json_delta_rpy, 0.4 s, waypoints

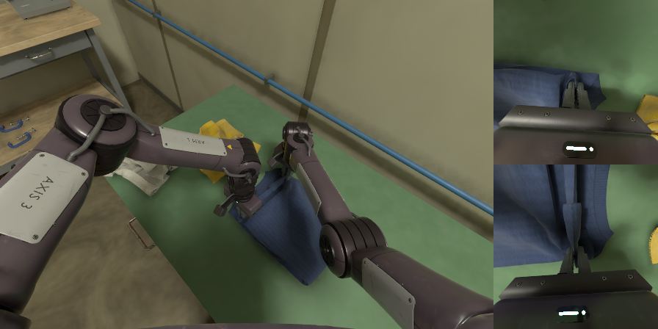R 629 -142 833, 0 0 -100, 70 71 0, 7. L 483 13 834, 0 0 -100, 71 71 0, 4. Base. Head 0 52. Camera 133 0 1535, 61 0 -79, 0 -100 0

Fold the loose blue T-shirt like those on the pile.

{"right": {"position": {"x": 0.4, "y": 1.1, "z": -1.0}, "rotation": {"roll": 0.1, "pitch": -0.1, "yaw": 0.0}, "grip": 0.04}, "left": {"position": {"x": 0.1, "y": 0.6, "z": -1.8}, "grip": 0.00}}
